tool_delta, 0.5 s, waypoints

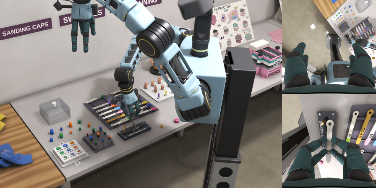R -13 1075 1460, 18 98 -2, -57 12 81, 7, tips 19 -11 131, 19 12 131, -19 11 131, -19 -12 130. L -175 545 1157, 0 100 0, 8 0 100, 112, tips 19 66 131, 19 -66 131, -19 -66 131, -19 66 131. Base. Camera 1168, 2 55 84, 100 -3 0

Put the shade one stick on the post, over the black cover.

R499484504502499500493t500511495i500483492m500485493r500514494 L500500500500500500500 B500500500
